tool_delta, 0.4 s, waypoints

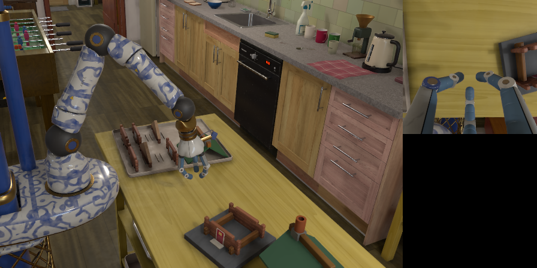R 8 778 1162, 18 98 5, -4 6 -100, 27, tips 0 -21 146, 19 11 146, -19 11 146. Base. Camera 900, 2 47 88, 100 -4 0

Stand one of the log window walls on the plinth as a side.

R452389508526489459501t500500500i500500500m500500500 B500500500
